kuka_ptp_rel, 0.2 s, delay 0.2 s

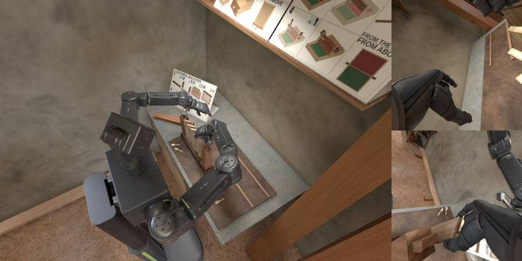R joints 92 -9 -109 66 -44 49 107, 429 214 285, 9 8 -99, -59 81 2, 32, tips 13 9 105, 13 68 106, 5 38 53, -9 36 47, -19 35 43. L joints 45 78 -56 102 85 -33 -30, 541 370 288, 32 11 -94, -71 69 -16, 42, tips 12 -2 105, 12 -76 106, 5 -36 62, -8 -34 56, -18 -33 50. Torso joints 878. Base. Camera 112 -436 1278, 25 57 -78, 88 -46 -5

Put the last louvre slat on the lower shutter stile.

R: PTP_REL {A1 -2.25, A2 0.01, A3 0.99, A4 -0.69, A5 -2.68, A6 0.25, A7 0.27}
R: GRIP(16.1)
L: PTP_REL {A1 -0.41, A2 -0.15, A3 -0.24, A4 -0.19, A5 -0.20, A6 0.62, A7 -0.11}
L: GRIP(41.9)
SET_torso({t1 4.5})
